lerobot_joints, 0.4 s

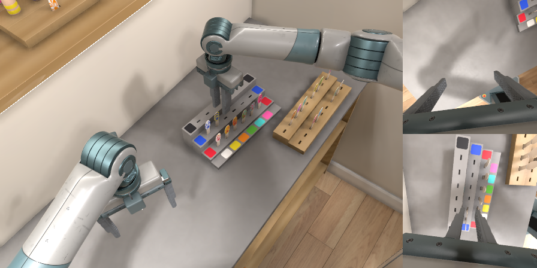R joints 64 7 -69 62 59 -92 -57, 704 -17 140, 0 0 -100, -96 -29 0, 28. L joints 46 56 -52 125 70 -102 59, 471 316 213, 0 0 -100, 0 -100 0, 128. Torso joints 846. Base. Camera 123 288 952, 53 -21 -82, -47 -88 -8
{"right_j1.pos": 63.9, "right_j2.pos": 6.8, "right_j3.pos": -68.7, "right_j4.pos": 62.4, "right_j5.pos": 58.8, "right_j6.pos": -92.3, "right_j7.pos": -56.7, "right_grip.pos": 22, "left_j1.pos": 45.5, "left_j2.pos": 56.4, "left_j3.pos": -52.0, "left_j4.pos": 125.3, "left_j5.pos": 70.3, "left_j6.pos": -101.9, "left_j7.pos": 58.9, "left_grip.pos": 100, "t1.pos": 846.4, "forward.pos": 0.0, "left.pos": 0.0, "turn_left.pos": 0.0}

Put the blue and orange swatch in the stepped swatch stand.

{"right_j1.pos": 62.6, "right_j2.pos": 18.3, "right_j3.pos": -66.5, "right_j4.pos": 71.6, "right_j5.pos": 61.1, "right_j6.pos": -94.2, "right_j7.pos": -61.1, "right_grip.pos": 22, "left_j1.pos": 45.5, "left_j2.pos": 56.4, "left_j3.pos": -52.0, "left_j4.pos": 125.3, "left_j5.pos": 70.3, "left_j6.pos": -101.9, "left_j7.pos": 58.8, "left_grip.pos": 100, "t1.pos": 846.4, "forward.pos": 0.0, "left.pos": 0.1, "turn_left.pos": 0.0}
